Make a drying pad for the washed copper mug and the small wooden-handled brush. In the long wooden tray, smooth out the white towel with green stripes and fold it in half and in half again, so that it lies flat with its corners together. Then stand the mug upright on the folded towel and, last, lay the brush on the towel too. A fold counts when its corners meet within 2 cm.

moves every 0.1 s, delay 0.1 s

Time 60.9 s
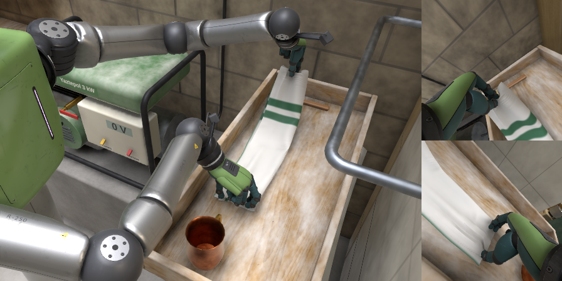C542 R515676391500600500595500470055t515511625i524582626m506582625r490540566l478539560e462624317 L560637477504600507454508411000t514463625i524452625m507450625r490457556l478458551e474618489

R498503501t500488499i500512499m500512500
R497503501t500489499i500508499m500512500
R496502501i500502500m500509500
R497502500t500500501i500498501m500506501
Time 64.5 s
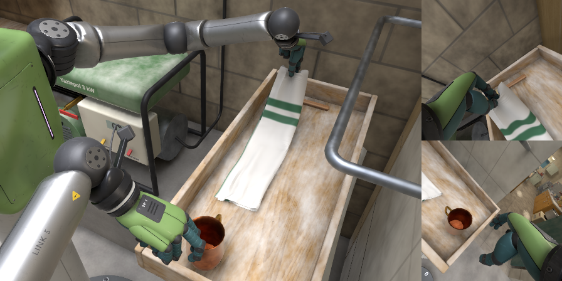C542 R481636332500600500598500479073t515503625i524591626m506591626r490540566l479539560e430602256 L559636474504600508454509411000t514463625i524452625m507450625r490457556l478458551e474618489

L482489468502500499500e503486501
L481489466e503463507
L479490466501500500500e503451507
L477493464501500500500e504451502
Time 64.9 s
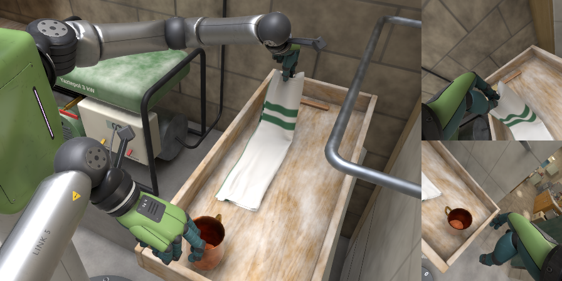C542 R481636332500600500598500479073t515503625i524591626m506591626r490540566l479539560e430602256 L551632461506599510454512412000t514463625i524452625m507450625r490457556l478458551e476606490

L476498460501500500500e506455494
L475503458501500500500e509461487
L475510457e511471482
L476517458500499500500e513481478
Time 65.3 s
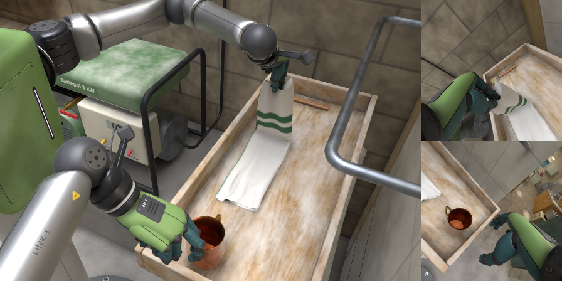C542 R481636332500600500598500479073t515503625i524591626m506591626r490540566l479539560e430602256 L540632443507599513454515412000t514463625i524452625m507450625r490457556l478458551e479590486

L478523459e515490475
L480527461500500501500e515491472
L480530463e514488469
L481531464e514486465
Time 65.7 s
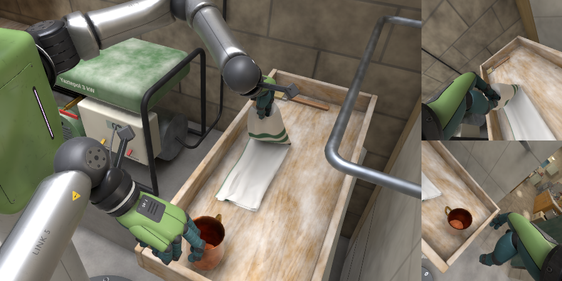C542 R481636332500600500598500479073t515503625i524591626m506591626r490540566l479539560e430602256 L531643426507599513455515412000t514463625i524452625m507450625r490457556l478458551e486585473

L482531464e513485461
L481533464e512487457
L482534465e512499458
L483535467e511514462
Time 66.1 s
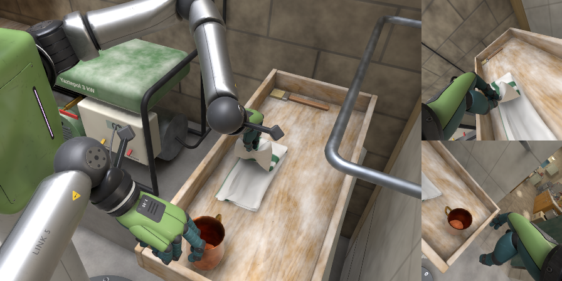C542 R481636332500600500598500479073t515503625i524591626m506591626r490540566l479539560e430602256 L523657410508599514455515412000t514463625i524452625m507450625r490457556l478458551e491581455

L486535473e509521469
L488534478
L492528486
L496522492
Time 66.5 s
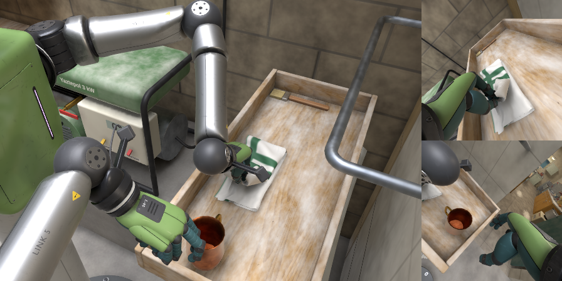C542 R481636332500600500598500479073t515503625i524591626m506591626r490540566l479539560e430602256 L517672399507599513455515412000t514463625i524452625m507450625r490457556l478458551e495590444

L498513496
hold
hold
hold
